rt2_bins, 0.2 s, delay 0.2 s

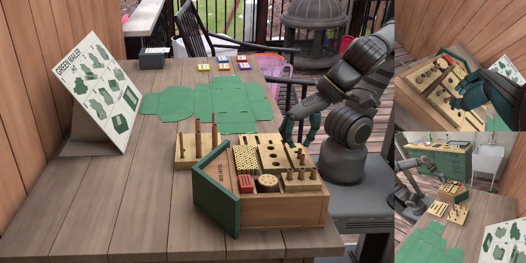R 267 225 989, 3 0 -100, 100 0 3, 19, tips 13 24 105, 17 55 105, 3 55 106. Base. Camera 483 894 1400, 1 -87 -49, -100 1 -3

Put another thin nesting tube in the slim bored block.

0 152 103 130 128 128 128 195 128 128 128 128 128 128 128 128 128 128 128 128
